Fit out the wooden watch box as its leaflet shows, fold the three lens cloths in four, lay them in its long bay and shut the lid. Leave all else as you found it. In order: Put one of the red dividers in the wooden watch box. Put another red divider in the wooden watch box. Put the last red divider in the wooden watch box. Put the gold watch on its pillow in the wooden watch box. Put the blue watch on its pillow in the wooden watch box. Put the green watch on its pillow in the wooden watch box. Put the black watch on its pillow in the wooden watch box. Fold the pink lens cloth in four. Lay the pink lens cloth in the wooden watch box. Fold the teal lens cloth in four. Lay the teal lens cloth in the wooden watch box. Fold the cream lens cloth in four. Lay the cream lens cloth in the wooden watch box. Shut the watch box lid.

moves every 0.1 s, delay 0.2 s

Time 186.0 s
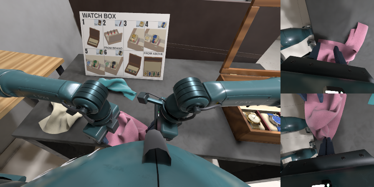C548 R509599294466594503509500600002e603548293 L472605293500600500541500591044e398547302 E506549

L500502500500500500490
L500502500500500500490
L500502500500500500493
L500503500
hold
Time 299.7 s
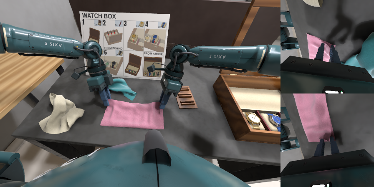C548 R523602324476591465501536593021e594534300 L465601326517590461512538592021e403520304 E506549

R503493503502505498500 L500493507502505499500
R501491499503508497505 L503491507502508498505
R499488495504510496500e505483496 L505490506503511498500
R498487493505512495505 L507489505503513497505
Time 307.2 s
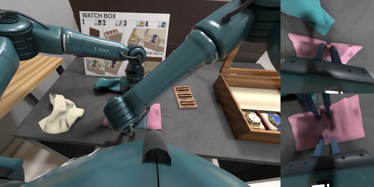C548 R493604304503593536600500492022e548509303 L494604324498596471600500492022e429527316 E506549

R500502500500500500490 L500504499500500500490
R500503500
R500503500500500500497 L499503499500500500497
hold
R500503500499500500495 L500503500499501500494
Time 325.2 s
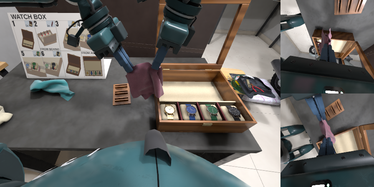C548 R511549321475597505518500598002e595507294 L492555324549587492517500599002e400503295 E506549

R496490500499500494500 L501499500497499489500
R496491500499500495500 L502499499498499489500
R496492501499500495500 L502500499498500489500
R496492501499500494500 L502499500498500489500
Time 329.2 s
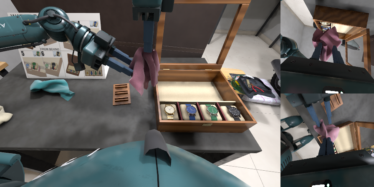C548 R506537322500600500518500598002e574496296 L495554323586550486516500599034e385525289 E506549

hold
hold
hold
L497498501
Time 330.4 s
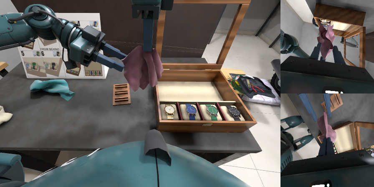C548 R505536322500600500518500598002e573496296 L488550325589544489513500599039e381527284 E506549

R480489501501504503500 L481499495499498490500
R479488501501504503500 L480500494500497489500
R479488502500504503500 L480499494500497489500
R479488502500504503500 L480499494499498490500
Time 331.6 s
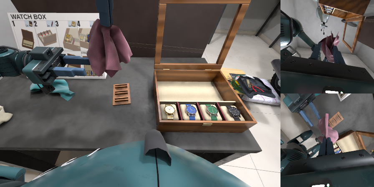C548 R480522324488599501535503594002e551491294 L463548317600502499501499600038e368536255 E506549

R483490501500504502500 L483499495499498491505
R486492501500502502500 L487500496500499493500
R490495501500502502500 L490500497500499495500
L495500499500499497497
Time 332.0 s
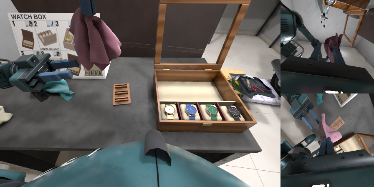C548 R472517324484599502541504591002e542490291 L454547315599487502498500600041e367536249 E506549

R499499500 L499500500
hold
hold
hold
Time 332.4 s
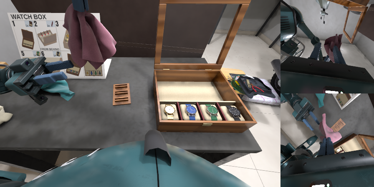C548 R469515324483598503542505591002e540490291 L452547314598482504496500600040e367536247 E506549

hold
hold
hold
hold
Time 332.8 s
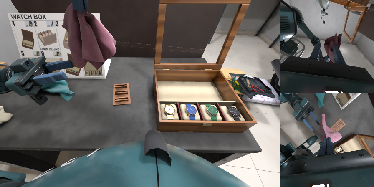C548 R469515324483598503542505591002e540490291 L452547314598482504496500600040e367536247 E506549

hold
hold
hold
hold
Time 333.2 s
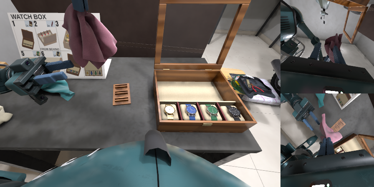C548 R469515324483598503542505591002e540490291 L452547314598482504496500600040e367536247 E506549

hold
hold
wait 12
L501500501500498498503
L503500503500495495496
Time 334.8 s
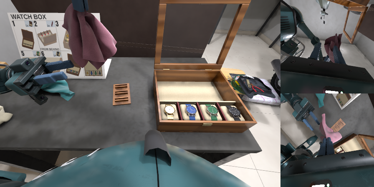C548 R469515324483598503542505591002e540490291 L452547314598482504496500600040e367536247 E506549

L504500505500493493500
L505500506501492492494
L506500506501492492500
L507499505501493493500
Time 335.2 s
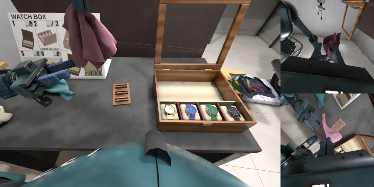C548 R469515324483598503542505591002e540490291 L453547316596475511489500599034e367536247 E506549

L507499504500495495500
L508499503
L509498502500499499500
L509497502
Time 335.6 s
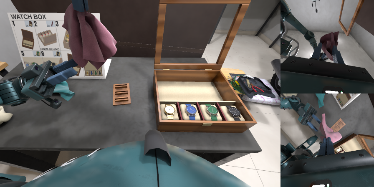C548 R469515324483598503542505591002e540490291 L456547318592466519480500598034e367537249 E506549

L508498502
L508498502
L508498501
L507498501
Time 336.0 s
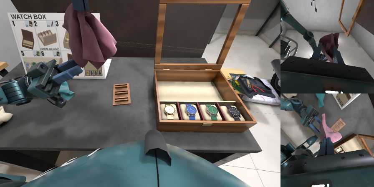C548 R469515324483598503542505591002e540490291 L460546319592466519479500598034e368537252 E506549

L505499501
L504499501
hold
hold
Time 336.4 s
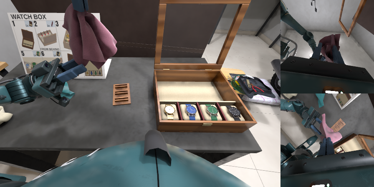C548 R469515324483598503542505591002e540490291 L462545319592466519479500598034e368538254 E506549

hold
hold
hold
L500500500500500500466
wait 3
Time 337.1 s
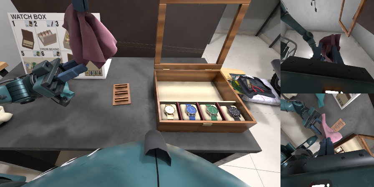C548 R469515324483598503542505591002e540490291 L463545319592466519479500598027e368538254 E506549

hold
hold
hold
hold
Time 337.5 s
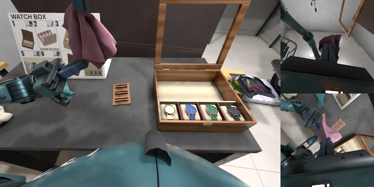C548 R469515324483598503542505591002e540490291 L463545319592466519479500598001e368538254 E506549

hold
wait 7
R501500500501500501514 L497498501500501503500
R503499500501500502500 L494495502499501507500
R505498500501500503500 L491492502498502511500
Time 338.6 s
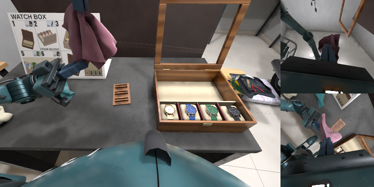C548 R469515324483598503542505591002e540490291 L463545319592466519480500598001e368538254 E506549

R505497499502500504511 L489490502498502514500
R506497499502500504500 L487489503498502515500
R506498498502500505512 L487489503498502515500
R506499499502500505500e519497500 L487490503498503515500
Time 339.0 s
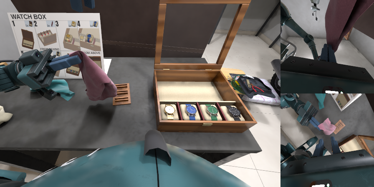C548 R471515324478597505542505591026e545489291 L459542320597483517482499598001e367536249 E506549

R505500499502500505505 L488490503498502514500
R503504499502500506500 L490491502498502514500
R500509499502499506500 L492491502498502515500
R498514500503498507500 L494492502498502515500
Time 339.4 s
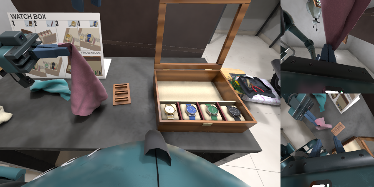C548 R473514324471595508541505591040e553488292 L453537321599505514486499599001e367535246 E506549

R497517499503498508500 L495492502499502515500
R497519499503498508500 L496492502499502515500
R497520500504499508500 L496492502499501515500
R496520500504499508500 L495493502499501515500
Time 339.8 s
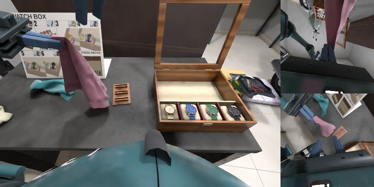C548 R473520323460591511539506592040e561491294 L450534322595528511489498599001e367534249 E506549

R496520499503498508500 L495492501499501515500
R496520499503498508500 L495492502499502515500
R496519499504498508500 L495492502500502515500e506490519
R496519499504498508500 L495492501500502515500e506489519
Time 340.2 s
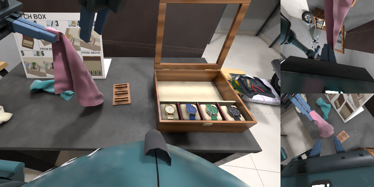C548 R471529323450585515536505593040e569497297 L448530323587548509490498600001e368533255 E506549

R496519499504498508500 L494492501499501515500e507489520
R497520500503498508500 L494493502499501515500e508488520
R496519499503498508500 L494492502499502515500
R497519499504498508500 L494492501499502515500
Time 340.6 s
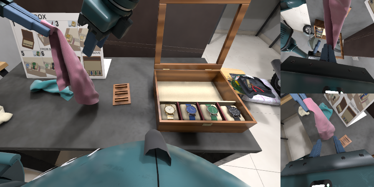C548 R469538323440578518533504594040e575502299 L446527324574566507493498600001e371529264 E506549

R496519499504498508500 L494491501499502515500
R497520499503498508500 L494491502500502516500
R496519499503498508500 L494491502500502516500
R497519499504499508500e507510501 L493491502499501515500
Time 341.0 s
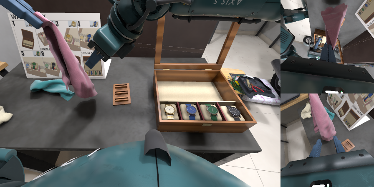C548 R468546322430569520530503595040e579509301 L443523324558581504496498600001e375523272 E506549

R497519499504499508500 L493491501499501515500
R497517499503498507500 L494492501499502514500e512482511
R497515499503498506500 L495493502500502512500e510481506
R498512499502499505500 L496494502500501509500e508484503
